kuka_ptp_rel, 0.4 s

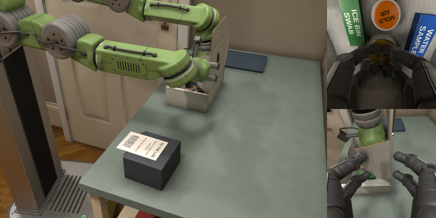R joints 13 8 67 14 99 -106 34, 632 -95 165, 25 87 -42, 96 -27 0, 44, tips 18 -31 147, 18 28 147, -18 28 147, -18 -29 147. L joints -18 35 36 18 31 -101 -57, 651 17 41, 10 -2 -100, 28 96 0, 2, tips 18 9 146, 18 -9 146, -18 -10 147, -18 10 146. Torso joints 750. Base. Camera 621 -980 597, -11 83 -55, 99 13 0

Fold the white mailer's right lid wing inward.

R: PTP_REL {A1 -2.88, A2 3.54, A3 -4.57, A4 1.56, A5 -1.63, A6 3.27, A7 0.17}
R: GRIP(32.2)
R: SET_thumb({thumb_x 0.0, thumb_y 6.4, thumb_z 0.1})
R: SET_index({index_x 0.0, index_y 1.1, index_z -0.9})
R: SET_middle({middle_x 0.0, middle_y -3.9, middle_z 0.0})
R: SET_ring({ring_x 0.0, ring_y 6.5, ring_z 0.0})
L: PTP_REL {A1 -0.01, A2 -0.21, A3 1.86, A4 -1.99, A5 -0.21, A6 0.46, A7 -0.20}
L: GRIP(11.1)
L: SET_thumb({thumb_x 0.9, thumb_y 0.9, thumb_z 1.0})
L: SET_index({index_x 0.0, index_y -1.0, index_z 0.2})
SET_torso({t1 -2.7})
